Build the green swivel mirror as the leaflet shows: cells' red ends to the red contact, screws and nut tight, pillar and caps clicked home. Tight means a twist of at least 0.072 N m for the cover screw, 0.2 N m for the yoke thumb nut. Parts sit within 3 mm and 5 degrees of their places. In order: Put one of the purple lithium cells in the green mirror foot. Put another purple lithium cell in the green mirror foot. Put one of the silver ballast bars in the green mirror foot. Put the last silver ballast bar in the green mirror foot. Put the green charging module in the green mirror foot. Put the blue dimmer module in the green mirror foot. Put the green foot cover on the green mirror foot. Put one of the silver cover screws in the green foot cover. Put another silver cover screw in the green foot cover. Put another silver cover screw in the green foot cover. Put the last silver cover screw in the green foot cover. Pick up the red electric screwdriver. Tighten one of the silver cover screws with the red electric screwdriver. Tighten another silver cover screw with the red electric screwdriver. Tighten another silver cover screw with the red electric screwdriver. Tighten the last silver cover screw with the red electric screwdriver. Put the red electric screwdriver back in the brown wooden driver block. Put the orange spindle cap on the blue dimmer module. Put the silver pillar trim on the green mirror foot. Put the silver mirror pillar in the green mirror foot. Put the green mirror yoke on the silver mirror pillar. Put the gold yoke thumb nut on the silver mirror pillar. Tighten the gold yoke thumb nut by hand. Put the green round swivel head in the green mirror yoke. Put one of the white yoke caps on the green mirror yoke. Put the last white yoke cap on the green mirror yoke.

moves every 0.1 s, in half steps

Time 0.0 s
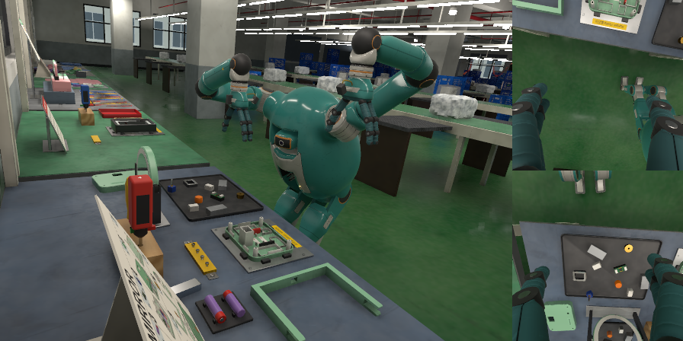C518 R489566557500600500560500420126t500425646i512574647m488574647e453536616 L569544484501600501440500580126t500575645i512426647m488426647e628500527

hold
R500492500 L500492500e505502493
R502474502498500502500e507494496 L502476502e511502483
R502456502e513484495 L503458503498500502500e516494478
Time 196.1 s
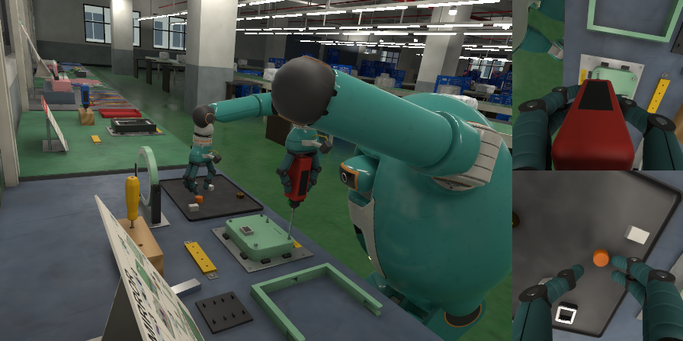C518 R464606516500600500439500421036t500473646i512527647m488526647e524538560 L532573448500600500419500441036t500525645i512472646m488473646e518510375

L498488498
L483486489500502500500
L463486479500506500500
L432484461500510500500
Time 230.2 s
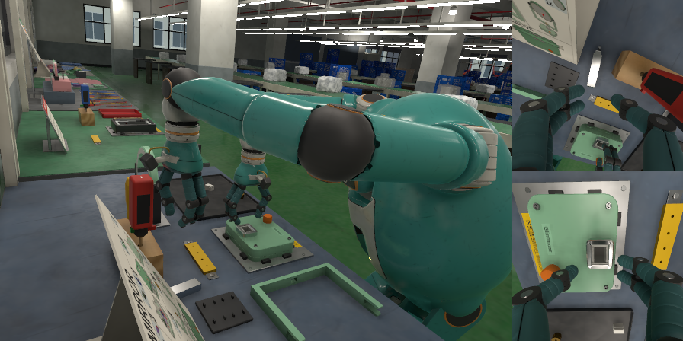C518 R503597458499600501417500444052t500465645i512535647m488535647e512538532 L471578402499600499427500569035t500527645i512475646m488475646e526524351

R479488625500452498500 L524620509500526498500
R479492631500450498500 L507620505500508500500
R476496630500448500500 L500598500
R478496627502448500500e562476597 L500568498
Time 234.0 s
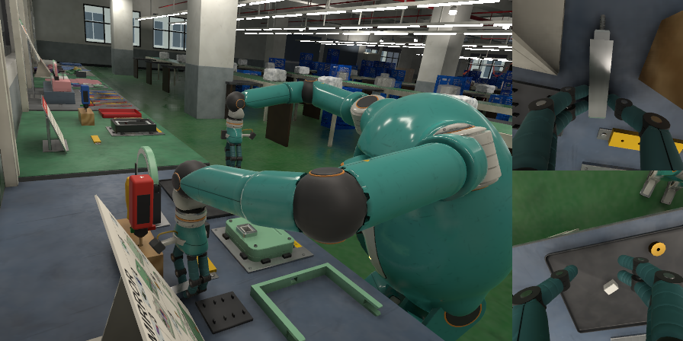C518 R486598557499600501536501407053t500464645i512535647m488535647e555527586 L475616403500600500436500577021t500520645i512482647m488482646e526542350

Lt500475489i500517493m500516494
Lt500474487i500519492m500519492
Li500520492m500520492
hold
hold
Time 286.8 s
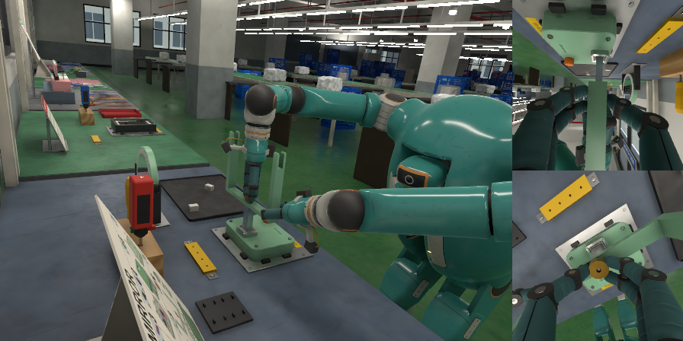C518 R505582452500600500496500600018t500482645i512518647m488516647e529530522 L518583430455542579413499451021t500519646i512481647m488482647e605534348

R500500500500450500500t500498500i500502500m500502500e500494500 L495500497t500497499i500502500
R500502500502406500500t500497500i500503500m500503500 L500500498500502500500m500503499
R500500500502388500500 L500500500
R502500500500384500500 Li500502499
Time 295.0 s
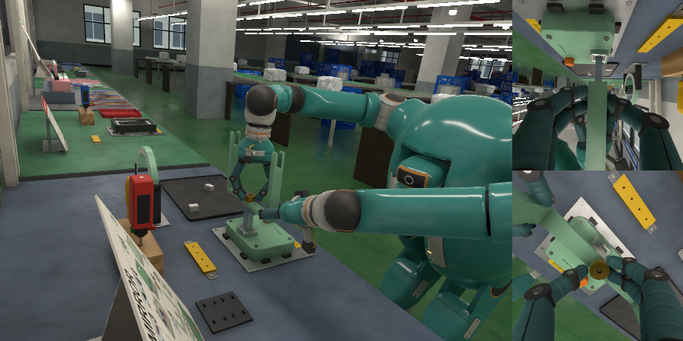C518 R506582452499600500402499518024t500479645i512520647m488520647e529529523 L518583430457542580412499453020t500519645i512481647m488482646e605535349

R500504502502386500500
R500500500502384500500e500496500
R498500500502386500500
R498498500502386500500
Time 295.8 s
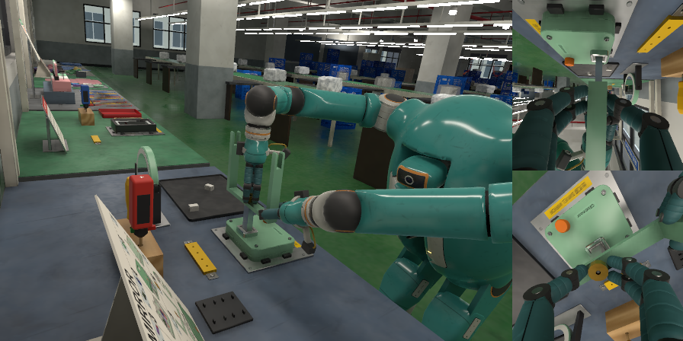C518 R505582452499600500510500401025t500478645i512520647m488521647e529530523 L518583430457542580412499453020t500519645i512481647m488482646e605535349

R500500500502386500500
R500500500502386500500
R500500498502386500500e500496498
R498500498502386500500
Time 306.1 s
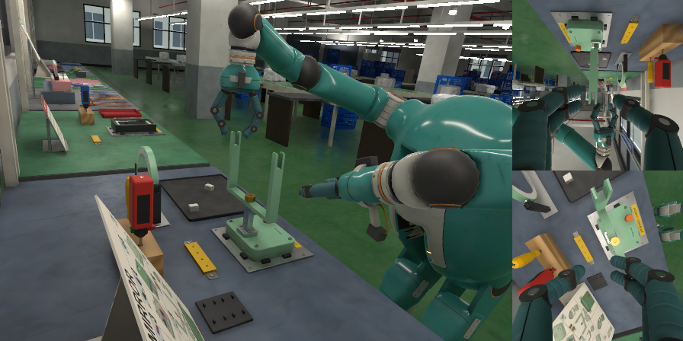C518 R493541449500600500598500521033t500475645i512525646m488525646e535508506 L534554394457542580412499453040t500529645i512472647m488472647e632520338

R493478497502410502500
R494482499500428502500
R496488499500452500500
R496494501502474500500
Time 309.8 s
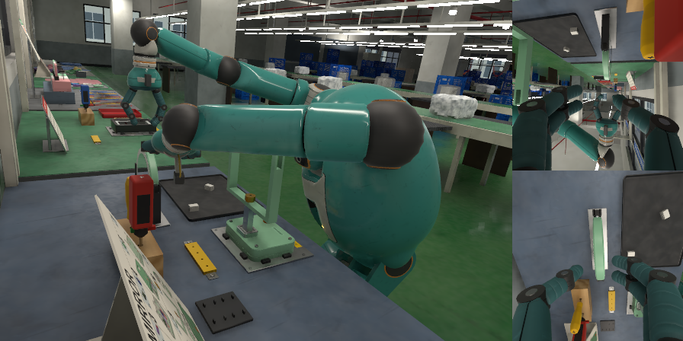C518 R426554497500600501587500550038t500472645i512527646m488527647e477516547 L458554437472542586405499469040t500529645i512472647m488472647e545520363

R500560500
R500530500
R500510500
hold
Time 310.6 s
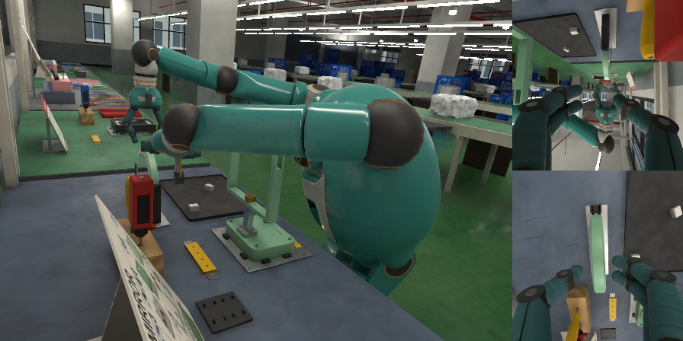C518 R426564497500600500587500550038t500472645i512527646m488527647e476522551 L458554437472542586405499469040t500529645i512472647m488472647e545520363

R502534500
R500532500
R500524500
R500510500
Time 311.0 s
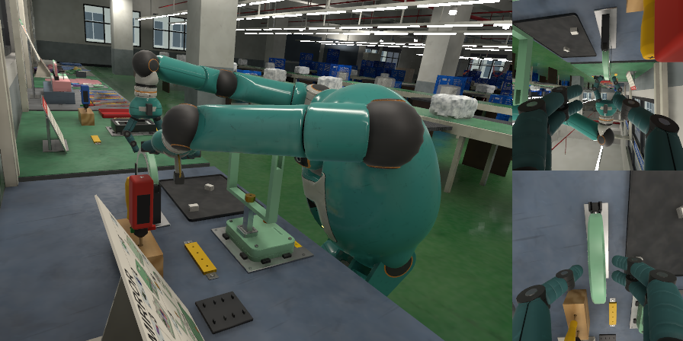C518 R426571497500600500586500551038t500472645i512527646m488527647e476525552 L458554437472542586405499469040t500529645i512472647m488472647e545520363

R500504500
hold
hold
Rt500503500i500496500m500496500
Rt500504500i500495500m500495500
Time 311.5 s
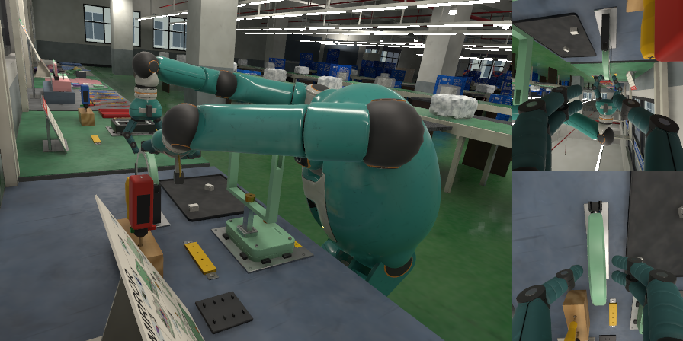C518 R426571497500600500586500551038t500472645i512527646m488527647e476525552 L458554437472542586405499469040t500529645i512472647m488472647e545520363

Rm500495500
Rt500504500i500495500m500495500
Rt500504500i500495500m500495500
Rt500504500i500495500m500495500
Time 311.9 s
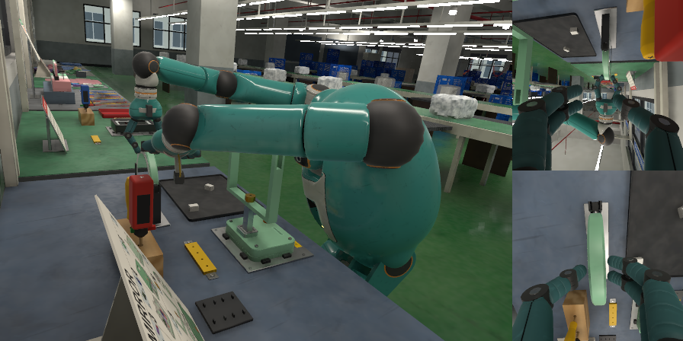C518 R426571497500600500586500551025t500477645i512520646m488520647e476525552 L458554437472542586405499469040t500529645i512472647m488472647e545520363

Rt500504500i500495500m500495500
Rt500504500i500495500m500495500
Rt500501500i500495500m500498500
Rt500504499i500497499m500496499
Rt500514494i500490495m500489495
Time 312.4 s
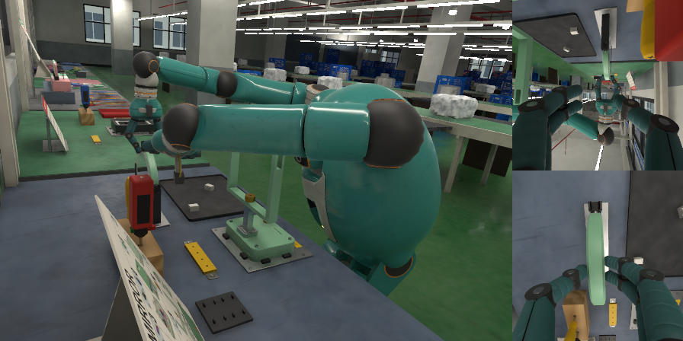C518 R426571497500600500586500551019t500480645i512516647m488516647e476525552 L458554437472542586405499469040t500529645i512472647m488472647e545520363

Rt500524489i500483492m500482492
Rt500525488i500481492m500481492
Rt500525488m500481492
Ri500481492
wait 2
R500474500
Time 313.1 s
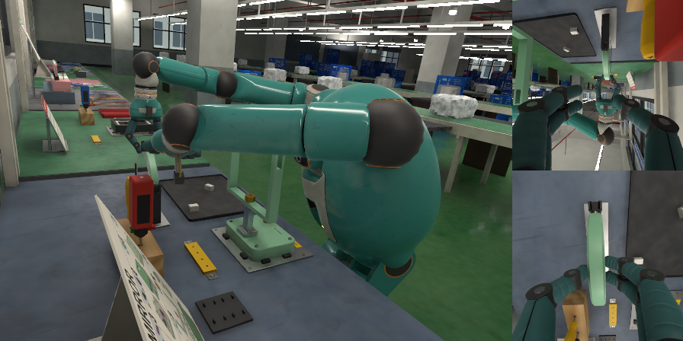C518 R426571497500600500586500551016t500482645i512515646m488515646e476526552 L458554437472542586405499469040t500529645i512472647m488472647e545520363

R500444500
R502406500
R511382496
R542386485e515434495
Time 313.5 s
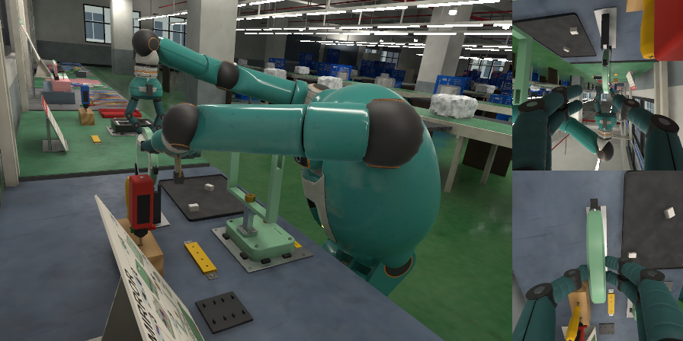C518 R427557497500600500586500550016t500482644i512515646m488515646e477516549 L458554437472542586405499469040t500529645i512472647m488472647e545520363

R576408474e520428518
R602434468500502500500e518438529
R613450464e520442524
R617464455e518452506
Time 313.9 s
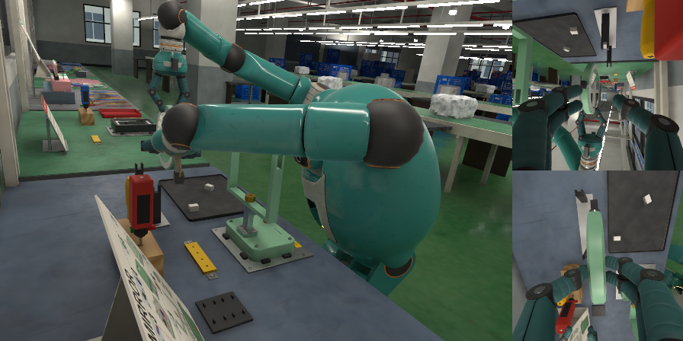C518 R447538490499600500586501550016t500482644i512515646m488515646e481502553 L458554437472542586405499469040t500529645i512472647m488472647e545520363

R615462445e520452490
R609460434e524448468
R601462427e526454448
R595460418e527462435
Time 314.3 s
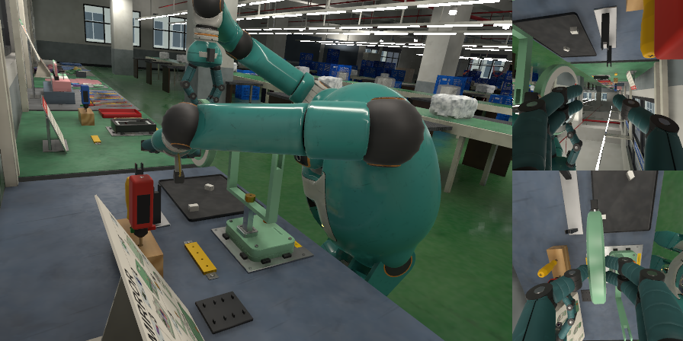C518 R469531479498600501586501550016t500482644i512515646m488515646e486491547 L458554437472542586405499470040t500529645i512472647m488472647e545520363

R590466411499502496500e530470422
R585460408
R575458412498500500500
R559472430
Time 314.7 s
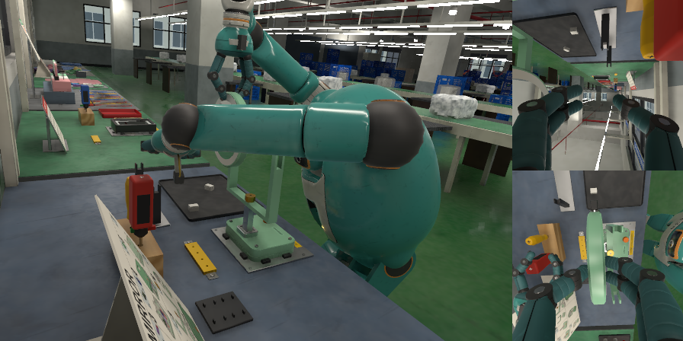C518 R488523460500600501587500550016t500482644i512515646m488515646e494485528 L458554437472542586405499469040t500529645i512472647m488472647e545520363

R541482450
R519488475
hold
hold
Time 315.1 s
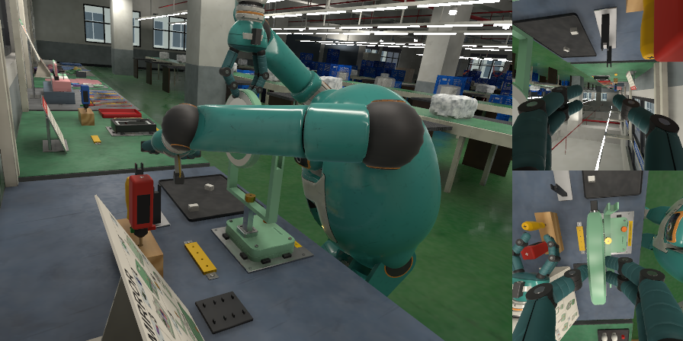C518 R496519450500600501587500550016t500482644i512515646m488515646e498484521 L458554436472542586405499469040t500529645i512472647m488472647e545520363

hold
R519500512495498497500e493494526
R536502525491498494500e483494546
R536502527491498494500t500523489m500480491e483498545
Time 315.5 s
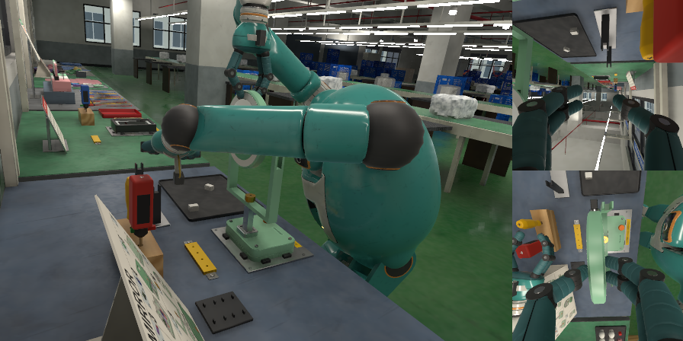C518 R498520452501600498586500551016t500482644i512515646m488515646e496484526 L458555436472542586405499469040t500529645i512472647m488472647e545521363

R529502520492500493500e487500535
R519502512495500495500
R508502507497500497500
R502500502498500498500
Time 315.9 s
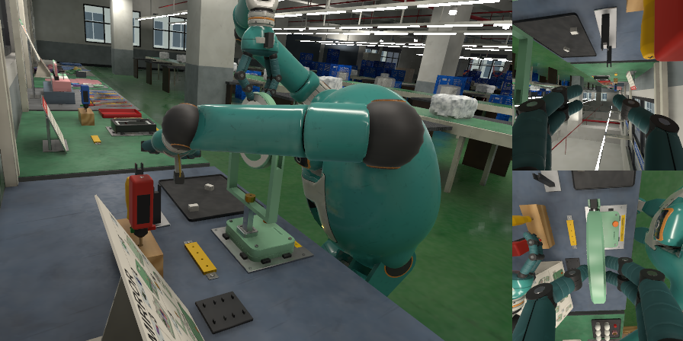C518 R504521456505600493586500551016t500482644i512515646m488515646e494484532 L458554437472542586405499469040t500529645i512472647m488472647e545520363

R500498502
hold
hold
R500498500
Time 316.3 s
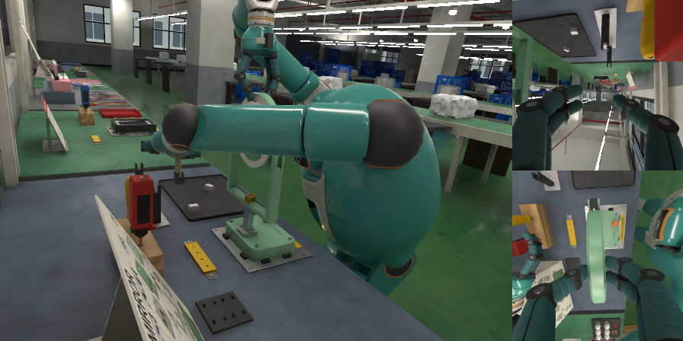C518 R504521457505600492586500551016t500482644i512515646m488515646e494484532 L458554437472542586405499469040t500529645i512472647m488472647e545520363

R500502500
R500506500
R500508500
R500510500
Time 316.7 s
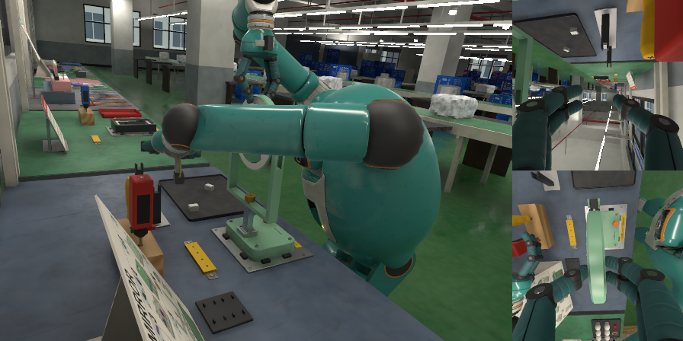C518 R504523456505600493586500551016t500482644i512515646m488515646e493485532 L458554437472542586405499469040t500529645i512472647m488472647e545520363

R500510500
R500508500
R498508502
R497506505
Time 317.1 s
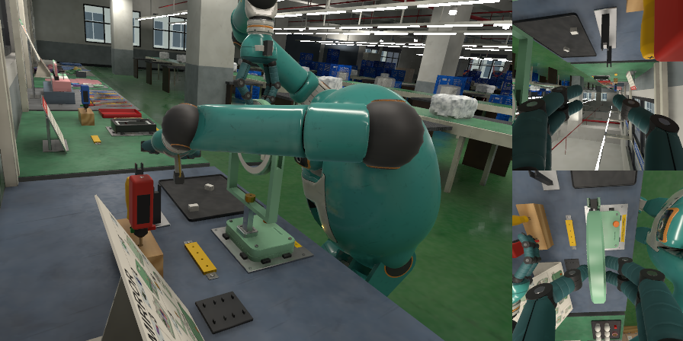C518 R504525457505600492586500551016t500482644i512515646m488515646e492486533 L458554437472542586405499469040t500529645i512472647m488472647e545520363

R495504507
R499502504502500502500
R502504498507500505500
R505506493509500506500
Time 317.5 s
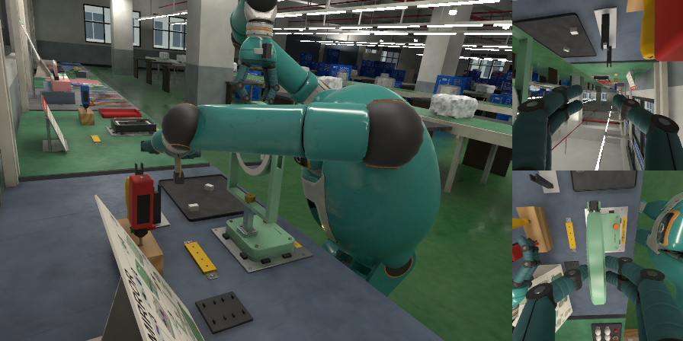C518 R503527457503600495586500551016t500482644i512515646m488515646e492486532 L458554437472542586405499469040t500529645i512472647m488472647e545520363

R505506493509500506500
R505506495507500505500
R503506497
R502508498
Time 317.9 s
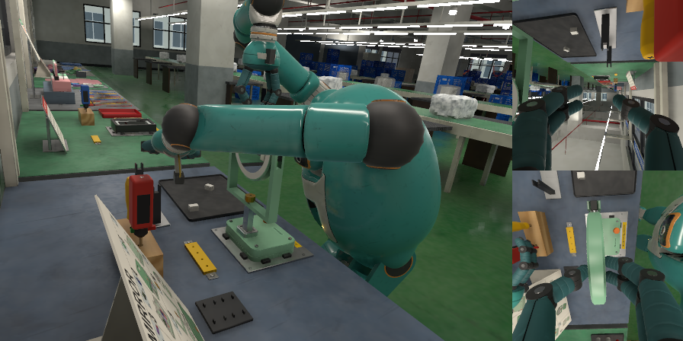C518 R504528456500600500586500551016t500482644i512515646m488515646e494486528 L458554437472542586405499469040t500529645i512472647m488472647e545520363

R502510498
R502510498
R502508500
R502508500e500498502
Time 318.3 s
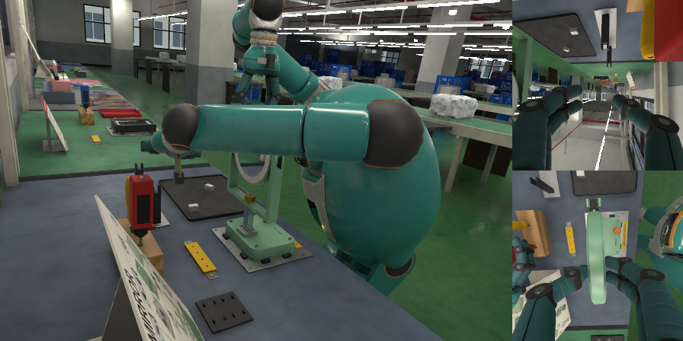C518 R504531456500600500586500551016t500482644i512515646m488515646e493487528 L458554437472542586405499469040t500529645i512472647m488472647e545520363

R500510500e500498502
R500508500
R500506500
hold
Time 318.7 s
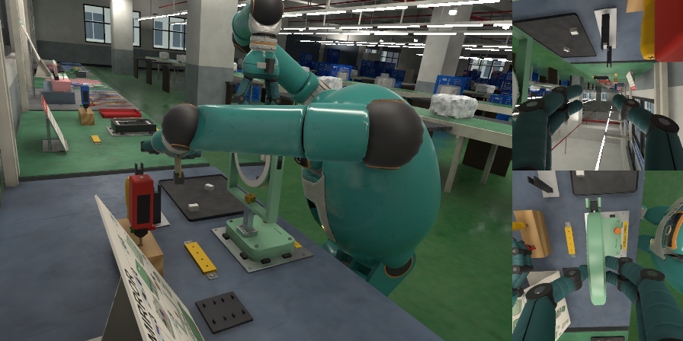C518 R504533456500600500586500551016t500482644i512515646m488515646e493487528 L458554437472542586405499469040t500529645i512472647m488472647e545520363

hold
R502502498t500520491i500484493m500482492
Rt500509497i500493498m500492497
Rt500499500i500501500m500501500
Rt500498500i500502500m500502500
Rt500497500i500503500m500503500
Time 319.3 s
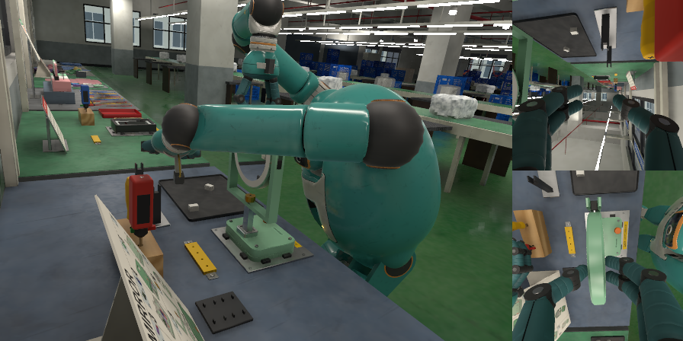C518 R504533455500600500586500551020t500480645i512517646m488517647e493487528 L458554437472542586405499469040t500529645i512472647m488472647e545520363

Rt500497500i500504500m500504500
Rt500492500i500509500m500509500
hold
Rm500506500
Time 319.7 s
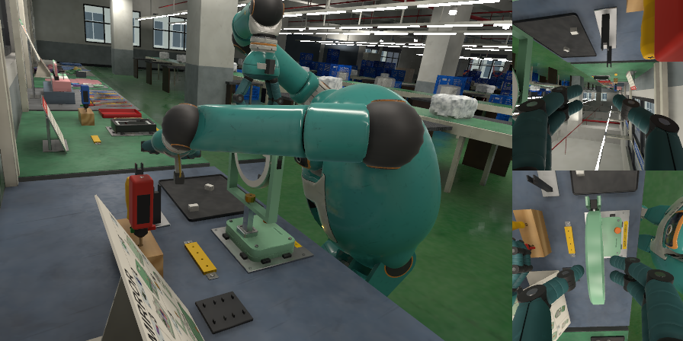C518 R504534455500600500586500551035t500472645i512525646m488525647e493487528 L458554437472542586405499469040t500529645i512472647m488472647e545520363

Rt500499500
Rt500500501
Ri500501500
R500498500
R500480500
R500456502
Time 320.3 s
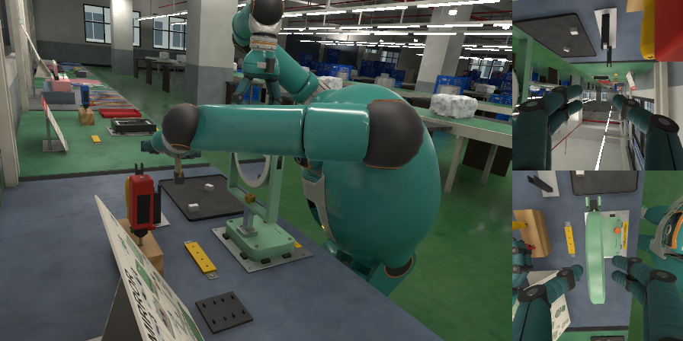C518 R504533455500600500586500551038t500472646i512527646m488527647e493487528 L458554437472542586405499469040t500529645i512472647m488472647e545520363

R502432510500510500500
R505420523500522500500e526458515
R508466549500548500500e510466549
R512534577500576500500e489484584
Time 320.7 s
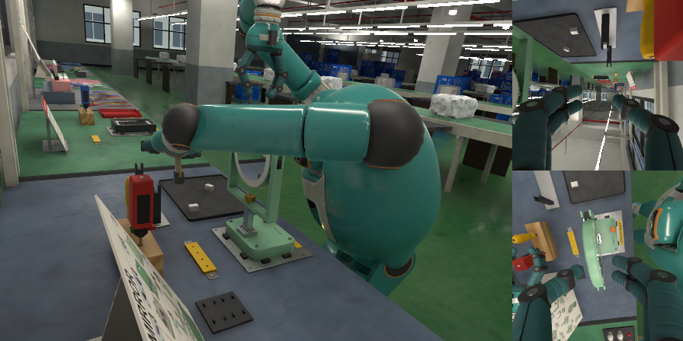C518 R505519459500600500592500539038t500472646i512527646m488527647e497480533 L458554436472542586405499469040t500529645i512472647m488472647e545520363

R511574592500590498500e482496600
R514582595500594498500e491496600
R516586593502592498500e497500593
R517584590502592498500e504500587
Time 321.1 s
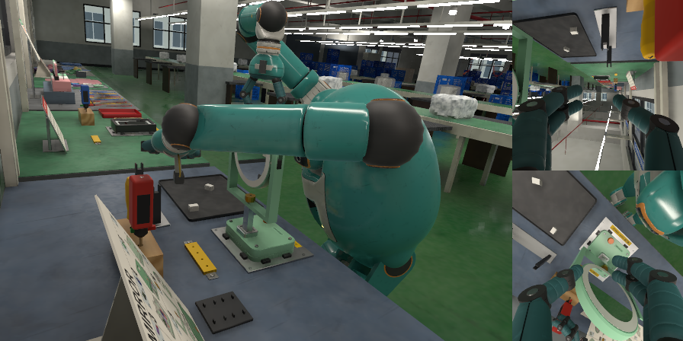C518 R508537482499600500594501465038t500472646i512527646m488527647e494479555 L458554437472542586405499469040t500529645i512472647m488472647e545520363

R512584587500592498500e509502582
R505582583500592498500e511506573
R490584570500594498500e506512558
R472584551500592500500e498518537
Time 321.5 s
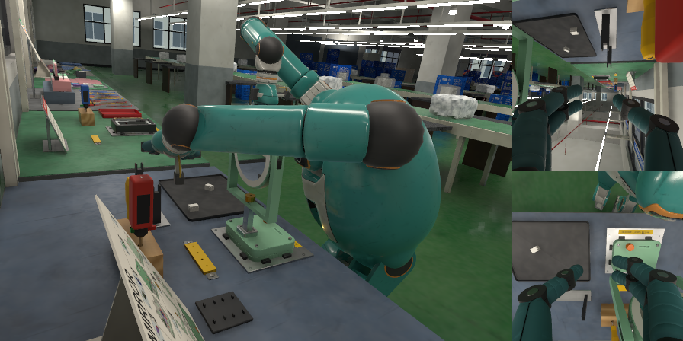C518 R510554498500600500556500417038t500472646i512527646m488527647e496481571 L458555437472542586405499469040t500529645i512472647m488472647e545520363

R449584529502592500500e487522515
R427586511502594500500e476528495
R414582498500592500500e473530481
R409584493500592500500e469534472
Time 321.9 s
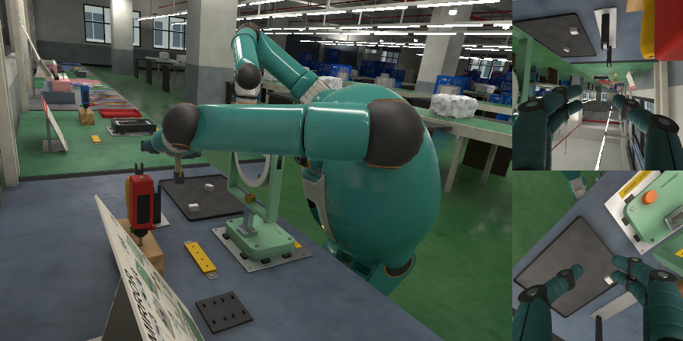C518 R495575503501600500479500402038t500472646i512527646m488527647e492486571 L458554437472542586405499469040t500529645i512472647m488472647e545520363

R406584491500592502500e468538464
R404582490501592504500e468540466
R406584489498590502500e469544460
R410580489498586502500
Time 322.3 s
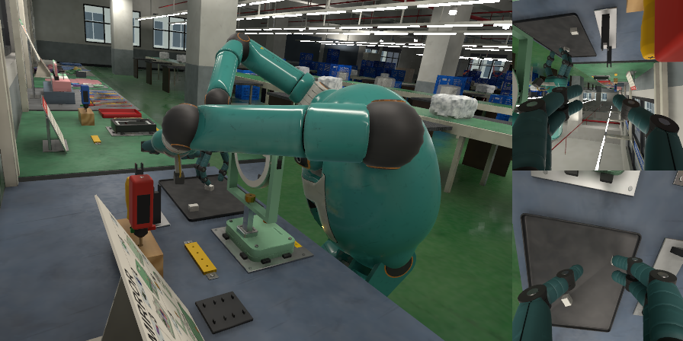C518 R477591501501600501427501432038t500472646i512527646m488527647e485496563 L458554437472542586405499469040t500529645i512472647m488472647e545520363

R428566491498570502500
R452548494498548502500
R472526496498526502500
hold
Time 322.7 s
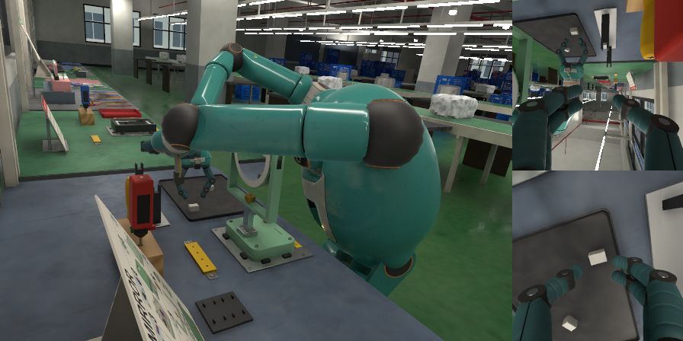C518 R463604499500600500404500472038t500472646i512527646m488527647e481504558 L458554437472542586405499469040t500529645i512472647m488472647e545520363

R500500498500502502500
hold
R500500500
R500502500t500503500i500498500m500497500
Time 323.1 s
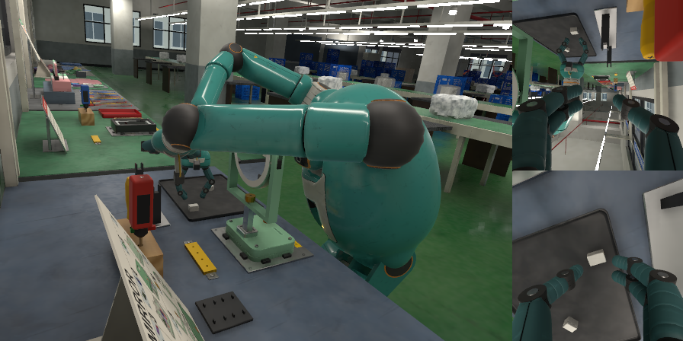C518 R463605499500600500403500474038t500472646i512527646m488527647e481503558 L458554437472542586405499469040t500529645i512472647m488472647e545520363

R500518502500498500500t500504499
R500538502t500502500i500499500m500498500
R500538502t500505499i500497500m500497500
R500526500t500500501i500498500m500499500
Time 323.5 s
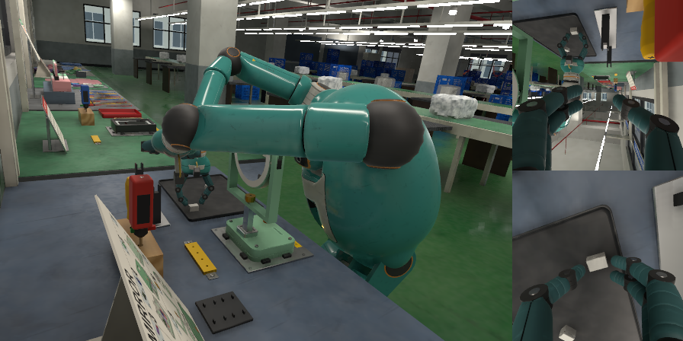C518 R463611499500600500404500474032t500475645i512525646m488524647e479507557 L458554437472542586405499469040t500529645i512472647m488472647e545520363

R500514500t500499500i500499500
Rt500498500m500501500
hold
R500500500
Rt500502500i500498500m500497500
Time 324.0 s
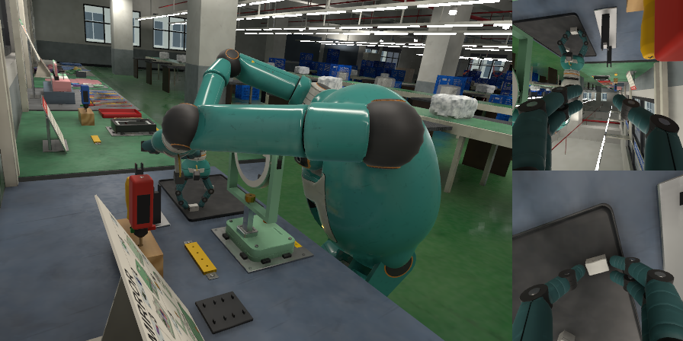C518 R463613499500600500404500474032t500475645i512524646m488524647e479508556 L458554437472542586405499469040t500529645i512472647m488472647e545520363

Rt500505500i500496500m500495500
Ri500496500m500495500
Rt500505500i500496500m500495500
Rt500502500i500499500m500495500
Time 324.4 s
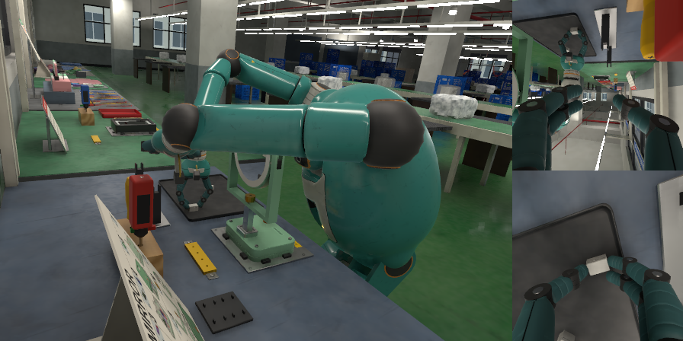C518 R463613499500600500404500474023t500479646i512521647m488518647e479508556 L458554437472542586405499469040t500529645i512472647m488472647e545520363

Rt500499500i500501500m500495500
Rt500499500m500495500
Rm500495500
Rm500495500
